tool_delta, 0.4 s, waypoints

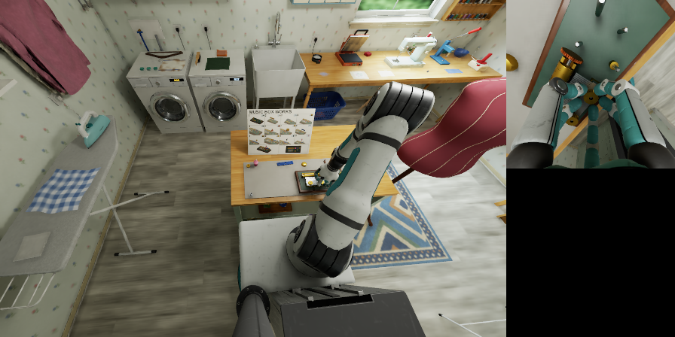R 409 864 463, 1 100 0, -28 0 -96, 28, tips 0 -22 145, 21 -6 146, 15 16 145, -9 21 145, -23 -6 147. Base. Camera 941, 1 84 54, 100 -1 0

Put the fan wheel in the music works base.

R500501489500500500503t500499501i502499501m499502501r496499501l500500500 B500500500
